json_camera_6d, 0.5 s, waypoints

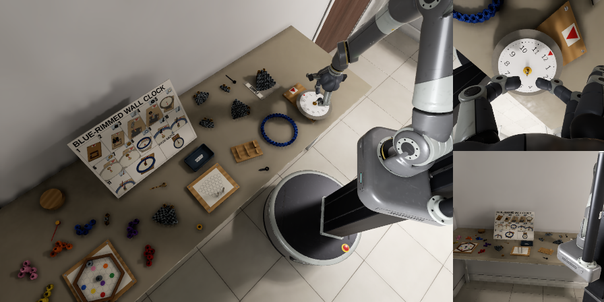R 436 -257 1224, -8 42 90, -3 -91 42, 26, tips 0 -26 158, 30 122 159, 0 23 160, -30 124 157. Base. Camera 1049, 8 -43 -90
{"arm": {"position": [0.436, -0.257, 1.224], "rotation": [-0.996, -0.003, -0.085, -0.033, -0.907, 0.420], "gripper": 0.026, "thumb": [0.000, -0.026, 0.158], "index": [0.030, 0.122, 0.159], "middle": [0.000, 0.023, 0.160], "ring": [-0.030, 0.124, 0.157]}, "base": [0.000, 0.000, 0.000]}

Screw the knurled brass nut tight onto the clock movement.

{"arm": {"position": [0.339, -0.170, 1.153], "rotation": [-0.821, 0.485, -0.303, -0.565, -0.770, 0.298], "gripper": 0.022, "thumb": [0.000, -0.024, 0.158], "index": [0.030, 0.125, 0.157], "middle": [0.000, 0.022, 0.160], "ring": [-0.030, 0.125, 0.157]}, "base": [0.000, 0.000, 0.000]}
